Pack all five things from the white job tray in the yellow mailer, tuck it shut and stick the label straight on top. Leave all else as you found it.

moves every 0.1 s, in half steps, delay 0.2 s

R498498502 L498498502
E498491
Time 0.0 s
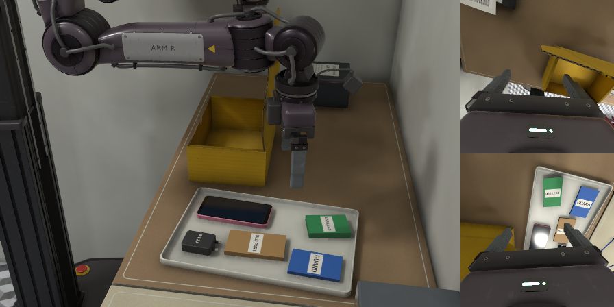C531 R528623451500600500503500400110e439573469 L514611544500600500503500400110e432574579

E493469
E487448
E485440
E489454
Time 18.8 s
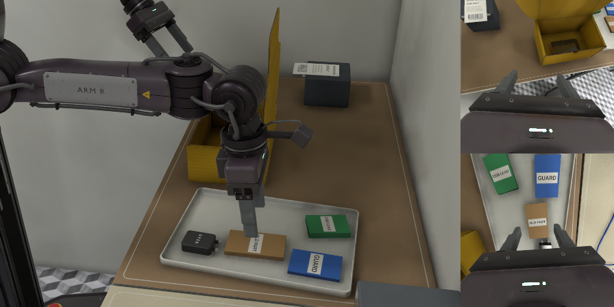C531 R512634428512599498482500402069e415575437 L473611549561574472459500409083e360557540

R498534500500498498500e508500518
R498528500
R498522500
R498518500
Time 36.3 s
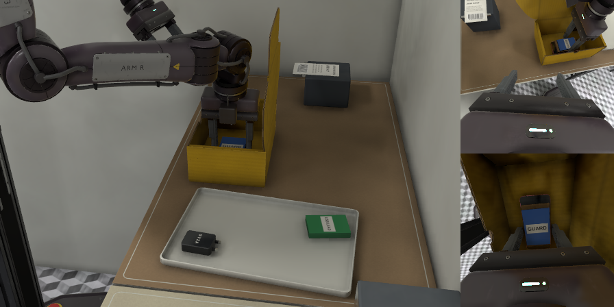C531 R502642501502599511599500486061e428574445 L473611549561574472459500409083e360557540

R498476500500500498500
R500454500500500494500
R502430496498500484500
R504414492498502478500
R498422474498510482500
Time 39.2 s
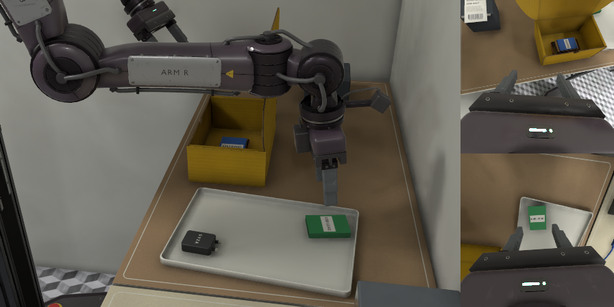C531 R542629440512599500503500400061e445570438 L474611549561574472459500409083e360557540

hold
hold
R498500500
hold
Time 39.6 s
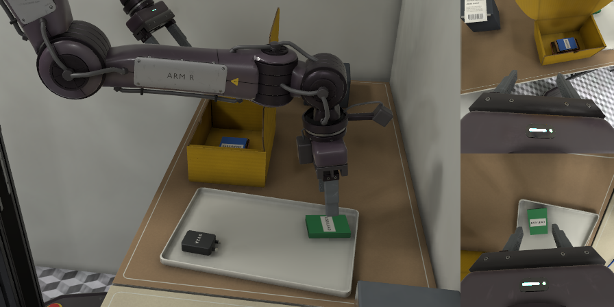C531 R543634440512599500501500400061e446570439 L473611549561574472459500409083e360557540

hold
R500514500
R500528498
R500534498
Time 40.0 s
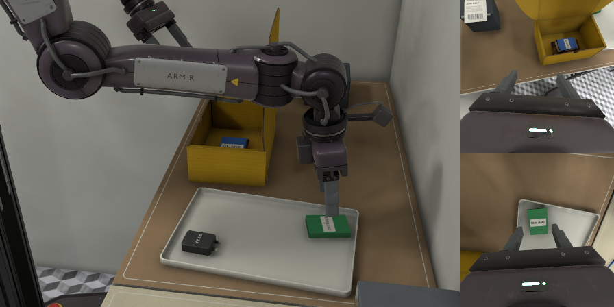C531 R543634440512599500502500400061e446570439 L473611549561574472459500409083e360557540

R500534500e512496512
R498528500
R498522500
R498518500
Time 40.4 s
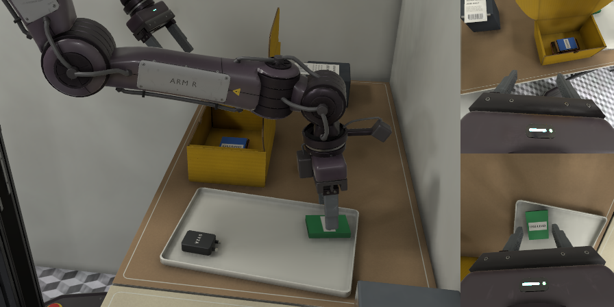C531 R543641440512599500502500400061e448569440 L473611549561574472459500409083e360557540

R498516500
hold
R498502500
R498500500500502500497
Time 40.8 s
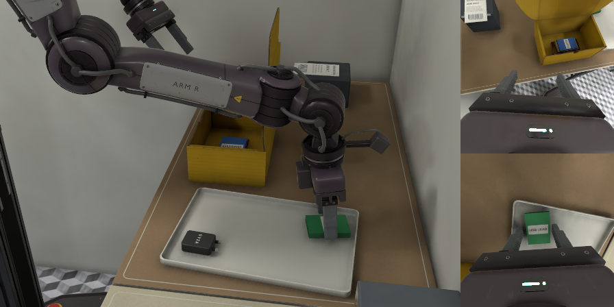C531 R543646440512599500502500400061e449569441 L473611549561574472459500409083e360557540

hold
hold
R498498500500498500497
hold
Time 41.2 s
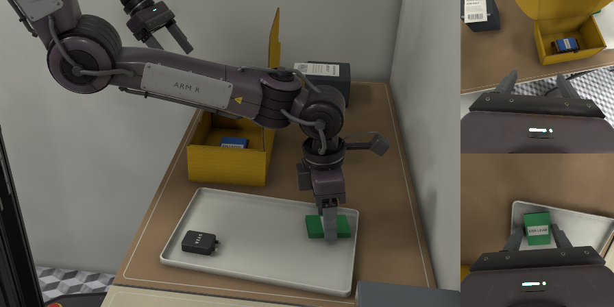C531 R543647440512599500501500400058e449569441 L473611549561574472459500409083e360557540

R498498498500500500497
hold
R498498500500500500497
R498498500
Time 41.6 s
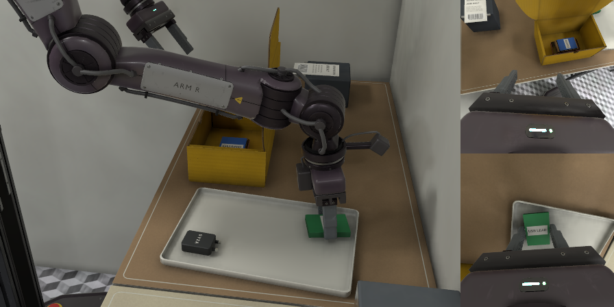C531 R543647440512599500501500400052e449569441 L473611549561574472459500409083e360557540

R498498500500500498497
hold
hold
R498494500
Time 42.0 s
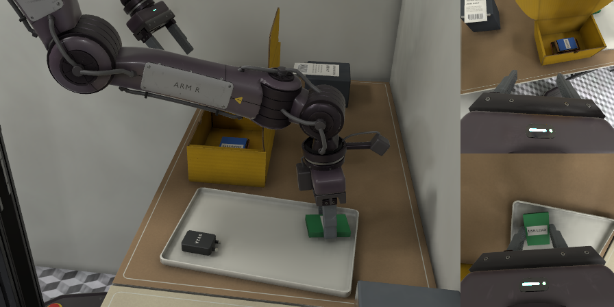C531 R543646440512599500501500400049e449569441 L473611549561574472459500409083e360557540

R498478500
R496458498500498500500
R490440498500486500500
R478434498500474498500
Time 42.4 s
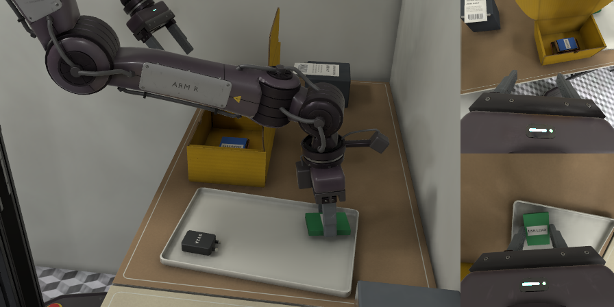C531 R543645440513599500501500400049e448569441 L473611549561574472459500409083e360557540

R452444494498468496500
R428460493498466492500
R416470501498466492500
R414474511498466494500
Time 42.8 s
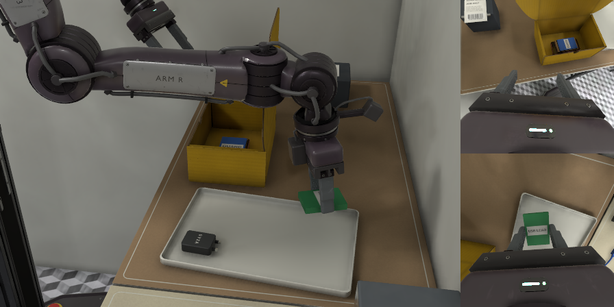C531 R538632440514599501518499402049e440572439 L473611549561574472459500409083e360557540

R416478525496464496500
R414482535496464498500
R414484539496466498500
R416484539498466498500
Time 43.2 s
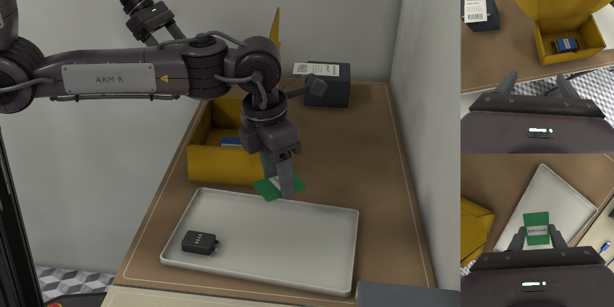C531 R520626442519598504543495410049e419575438 L473611549561574472459500409083e360557540

R426486533498470500500
R438488529498474500500
R456492518498482500500
R474496512500490500500
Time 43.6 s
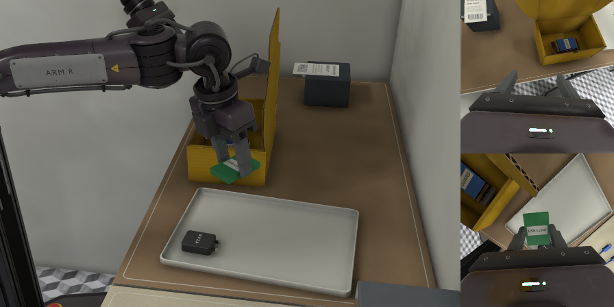C531 R502622450519598506564492424049e402573436 L473611549561574472459500409083e360557541

R488498506
hold
R498498500500500500500
hold
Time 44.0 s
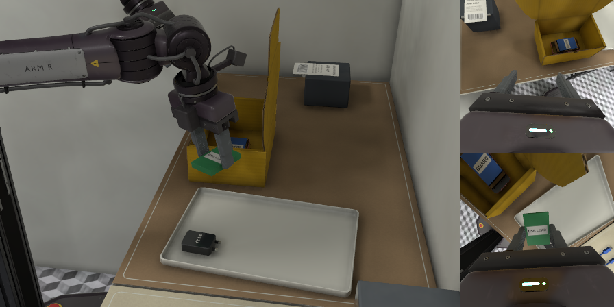C531 R496621454519598507571492430049e396572434 L473611549561574472459500409083e361557541

R494498498500498500500
R478498502500494498500
R462498512500490498500
R472498540498480498500
R495498570496472496500
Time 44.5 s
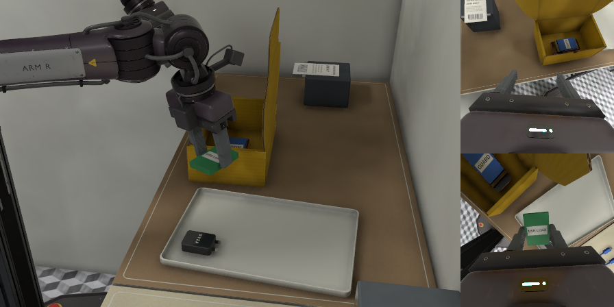C531 R494621454519598507572491432049e394571434 L473611549561574472459500409083e361557541

R515500588496468496500
R527500596498466496500
R531500600498466498500
R529500600496466498500
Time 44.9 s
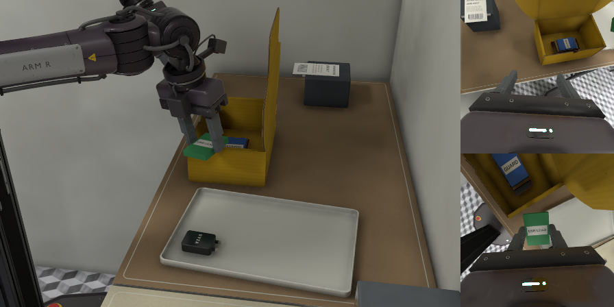C531 R492621468520598509584488447049e399572426 L473611549561574472459500409083e361557541

R527498600498466496500
R527502596498468496500
R521522578500474504500
R515542554502482512500
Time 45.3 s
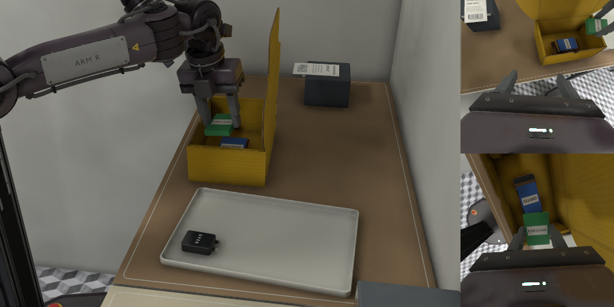C531 R498621487519598510594485468049e415575430 L474611549561574472459500409083e361557540

R506558526504490518500
R500562506504498520500
R496550498504500514500
R496532496502500506500
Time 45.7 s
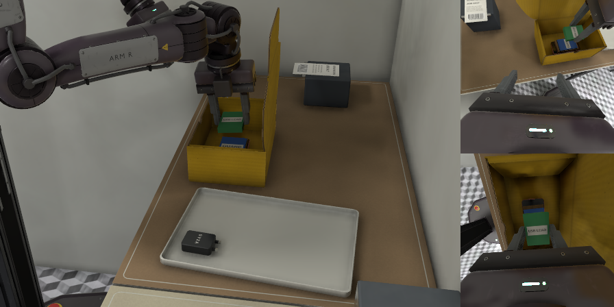C531 R503628502512598513598490485049e424575442 L473611550561574472459500409083e360557540

R498526496
R498522498500502500508
R498512498
hold
